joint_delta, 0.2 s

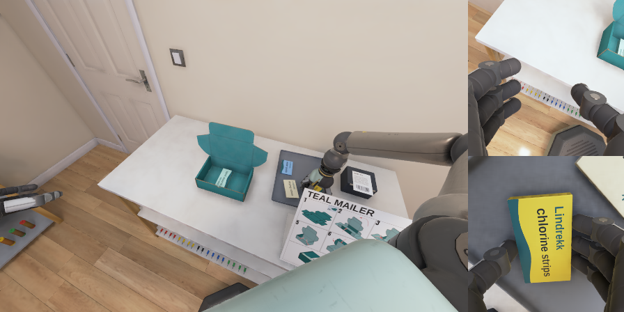R joints 85 77 -119 93 -55 -3 81, 404 -524 821, 1 0 -100, 91 41 1, 52, tips 0 -37 144, 23 33 146, 0 33 146, -23 33 146. L joints 136 101 -121 131 -59 1 -164, 496 349 1146, 63 -37 -68, -37 -92 16, 50, tips 0 35 145, 23 -33 147, 0 -33 147, -23 -33 147. Torso joints 801. Base. Head -20 47. Camera 127 -26 1528, 64 -23 -73, -34 -94 0

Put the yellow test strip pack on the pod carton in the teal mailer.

R510514508515486497498485t500506499i500498500m500497500r500497500 L501501501501498501500499t500499501i500500500m500500500r500500500
